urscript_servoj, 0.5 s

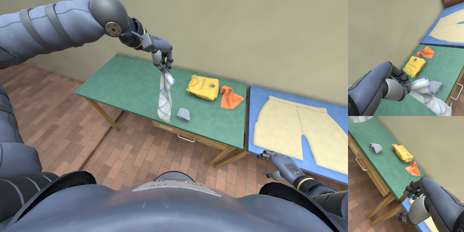R joints 80 132 -135 140 5 -13 52, 219 -382 983, 15 2 -99, 98 12 15, 45, tips 14 17 124, 21 77 125, 4 77 125, -13 77 122, -28 79 109. L joints 104 45 -88 116 83 -59 32, 496 59 1245, 7 -7 -100, -71 70 -10, 0, tips 16 -44 122, 21 -55 125, 4 -57 125, -13 -51 122, -28 -53 109. Torso joints 830. Base. Head 3 58. Camera 113 3 1527, 53 3 -85, 5 -100 0
servoj([1.4003, 2.3088, -2.3548, 2.4517, 0.0928, -0.2226, 0.9021]) # right
rq_move(136) # right
set_thumb([0.014, 0.017, 0.124]) # right
set_index([0.021, 0.077, 0.125]) # right
set_middle([0.004, 0.077, 0.125]) # right
set_ring([-0.013, 0.077, 0.122]) # right
set_little([-0.028, 0.079, 0.109]) # right
servoj([1.8161, 0.7804, -1.5432, 2.0213, 1.4485, -1.0230, 0.5620]) # left
rq_move(255) # left
set_thumb([0.016, -0.044, 0.122]) # left
set_index([0.021, -0.055, 0.125]) # left
set_middle([0.004, -0.057, 0.125]) # left
set_ring([-0.013, -0.051, 0.122]) # left
set_little([-0.028, -0.053, 0.109]) # left
set_torso([0.830])
set_base([0.000, 0.000, 0.0000])
set_head([0.0519, 1.0141])

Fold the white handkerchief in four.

servoj([1.3962, 2.3101, -2.3522, 2.4481, 0.0936, -0.2156, 0.9015]) # right
rq_move(135) # right
set_thumb([0.015, 0.017, 0.124]) # right
set_little([-0.028, 0.080, 0.109]) # right
servoj([1.8172, 0.7762, -1.5423, 2.0218, 1.4470, -1.0249, 0.5670]) # left
set_thumb([0.016, -0.052, 0.119]) # left
set_index([0.021, -0.049, 0.123]) # left
set_middle([0.004, -0.055, 0.124]) # left
set_base([-0.001, 0.000, -0.1176])
set_head([0.0490, 1.0137])
